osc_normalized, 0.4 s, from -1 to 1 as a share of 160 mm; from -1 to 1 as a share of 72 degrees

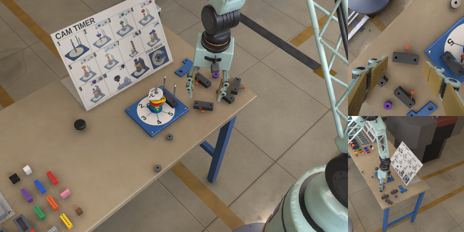R 585 -105 878, 0 1 -100, 78 63 1, 88. Camera 85 585 1860, 41 -43 -80, -68 -73 5

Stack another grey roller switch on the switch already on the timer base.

[-0.005, -0.009, -0.080, 0.000, 0.000, 0.000, 0.00]
